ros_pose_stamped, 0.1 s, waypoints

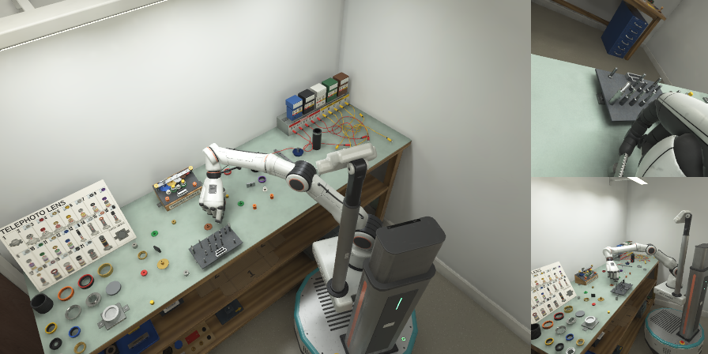R 368 566 831, 0 1 -100, -95 31 0, 19, tips 24 38 154, 24 93 156, 9 64 89, -14 60 80, -31 60 73. Base. Camera -673 519 2110, 69 -12 -72, -23 -97 -7
pose: {position: {x: 0.3685, y: 0.5657, z: 0.8314}, orientation: {x: -0.586, y: 0.811, z: 0.004, w: 0.004}}
gripper: {position: 0.0192}
thumb: {thumb_x: 0.0242, thumb_y: 0.0381, thumb_z: 0.1543}
index: {index_x: 0.0244, index_y: 0.0930, index_z: 0.1561}
middle: {middle_x: 0.0091, middle_y: 0.0642, middle_z: 0.0890}
ring: {ring_x: -0.0140, ring_y: 0.0601, ring_z: 0.0798}
little: {little_x: -0.0310, little_y: 0.0597, little_z: 0.0725}
base: {forward: 0.0000, left: 0.0000, turn_left: 0.000}

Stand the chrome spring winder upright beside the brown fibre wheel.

pose: {position: {x: 0.3686, y: 0.5656, z: 0.8310}, orientation: {x: -0.588, y: 0.809, z: 0.002, w: 0.001}}
gripper: {position: 0.0036}
thumb: {thumb_x: 0.0239, thumb_y: 0.0425, thumb_z: 0.1530}
index: {index_x: 0.0252, index_y: 0.0883, index_z: 0.1544}
ring: {ring_x: -0.0142, ring_y: 0.0604, ring_z: 0.0794}
little: {little_x: -0.0302, little_y: 0.0593, little_z: 0.0725}
base: {forward: 0.0000, left: -0.0004, turn_left: 0.000}
